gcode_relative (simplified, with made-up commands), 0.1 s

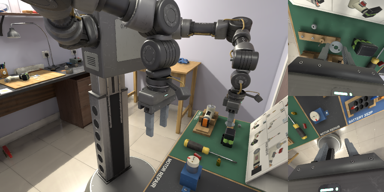R 463 -216 1010, 0 0 -100, 9 -100 0, 54. L 524 235 862, 0 0 -100, 20 -98 0, 41. Base. Camera 744 -547 1291, -65 65 -39, 70 71 1

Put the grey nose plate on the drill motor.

T2 G91 G1 X-13.3 Y6.4 Z12.4 A0.0 B-0.1 C-5.9 S30.6
